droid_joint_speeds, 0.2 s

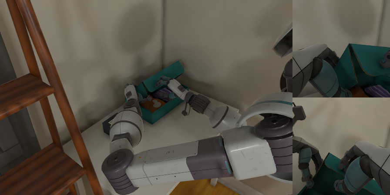R joints 21 11 -12 118 -34 -22 41, 740 -145 211, 89 3 -46, 46 2 89, 34, tips 22 31 153, 30 85 154, 6 85 154. L joints 81 33 -82 86 -9 -10 117, 848 -80 163, 22 -76 -62, -88 12 -47, 78, tips 23 -11 153, 29 -108 155, 5 -110 154. Torso joints 497. Base. Camera 7 776 999, 55 -60 -58, -74 -67 -1

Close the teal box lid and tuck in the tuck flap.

[-0.01, 0.00, -0.01, 0.02, 0.00, -0.02, -0.01, 0.70, 0.000, 0.000, 0.000, 0.000, 0.000, 0.000, 0.000, 0.000, 0.000, 0.00, 0.00, 0.00, 0.00, 0.00, 0.00, 0.00, 0.47, -0.009, 0.024, 0.005, -0.001, -0.009, 0.005, 0.004, -0.008, 0.001, 0.000, 0.000, 0.000, 0.00]
